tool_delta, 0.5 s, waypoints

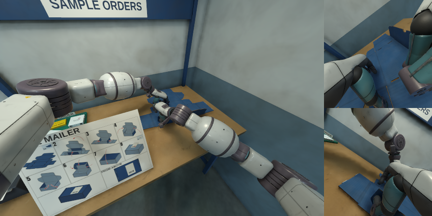R -25 511 525, -20 92 33, -44 -39 81, 27, tips 24 25 133, 25 91 135, 8 54 93. L -7 546 669, 0 100 1, -92 0 -39, 63, tips 21 -1 154, 21 -114 155, 8 -54 93. Base. Head 3 40. Camera 568, 0 64 77, 100 0 0

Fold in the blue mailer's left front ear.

R455522514500500500499t500500500i500500500m500500500 L500501515502500500484t502494501i501500500m500500500 B500500500
